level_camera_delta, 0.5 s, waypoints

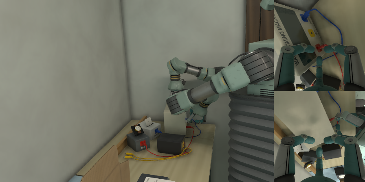R 207 433 1369, 0 100 0, 30 0 -95, 28, tips 0 -22 132, 19 11 132, -20 11 133. L 295 536 1344, -31 81 51, 88 45 -18, 29, tips 0 22 133, 20 -11 133, -20 -11 133. Base. Camera 625, -2 24 97, 100 8 0

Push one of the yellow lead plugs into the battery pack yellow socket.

R500500500500500500499t500499500i500500500m500500500 L487479453498498499490t500496498i494504497m506504497 B500500500
